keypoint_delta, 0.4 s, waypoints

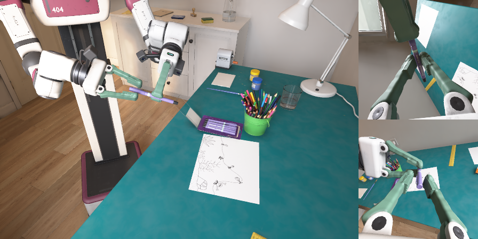R -119 318 558, 95 30 -8, -23 51 -83, 22. L -60 334 557, -25 49 -84, -20 82 54, 8. Camera 632, 0 60 80, 100 0 0

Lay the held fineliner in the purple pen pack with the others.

R495499500507486522494514477 L500500500501493495498506504
